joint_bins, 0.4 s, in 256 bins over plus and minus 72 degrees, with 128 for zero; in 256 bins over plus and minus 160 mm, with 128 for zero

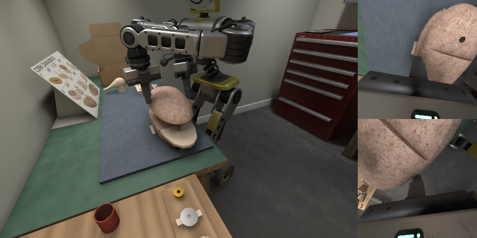R joints 97 -16 -93 75 -86 73 147, 357 217 937, 6 24 -97, -81 -55 -19, 0. L joints 89 32 -82 84 -90 99 -54, 495 152 944, -5 1 -100, -96 28 5, 0. Torso joints 363. Base. Camera 746 643 1197, -52 -66 -54, -76 65 -6

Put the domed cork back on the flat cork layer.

127 128 127 128 127 127 128 0 127 129 128 129 127 126 128 0 128 128 128 128
